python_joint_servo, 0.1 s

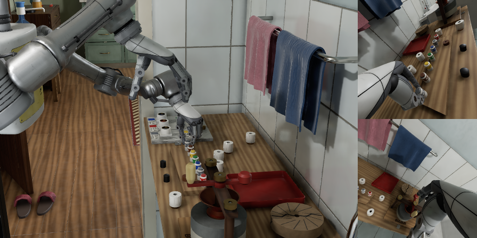R joints 68 82 -31 114 -99 92 -133, 536 -289 1168, 0 0 -100, 100 0 0, 104, tips 9 -10 133, 25 112 135, 7 113 135, -11 113 131. L joints 28 51 -37 120 45 -67 22, 598 216 829, 0 0 -100, -82 57 0, 8, tips 15 -31 134, 18 -64 136, 7 -47 78, -11 -43 69. Torso joints 688. Base. Camera 625 -1321 1492, -4 94 -35, 100 4 0
right.servo_j([1.193, 1.423, -0.547, 1.988, -1.723, 1.602, -2.319])
right.gripper.move(0.104)
right.move_thumb(0.009, -0.010, 0.133)
right.move_index(0.025, 0.112, 0.135)
right.move_middle(0.007, 0.113, 0.135)
right.move_ring(-0.011, 0.113, 0.131)
left.servo_j([0.488, 0.886, -0.653, 2.088, 0.791, -1.164, 0.386])
left.gripper.move(0.008)
left.move_thumb(0.015, -0.031, 0.134)
left.move_index(0.018, -0.064, 0.136)
left.move_middle(0.007, -0.047, 0.078)
left.move_ring(-0.011, -0.043, 0.069)
torso.move(0.688)
base.move(0.000, 0.000, 0.000)

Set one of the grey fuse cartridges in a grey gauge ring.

left.servo_j([0.489, 0.887, -0.652, 2.090, 0.792, -1.165, 0.387])
left.gripper.move(0.000)
left.move_thumb(0.017, -0.053, 0.127)
left.move_index(0.021, -0.044, 0.128)
left.move_middle(0.007, -0.047, 0.075)
left.move_ring(-0.011, -0.043, 0.066)
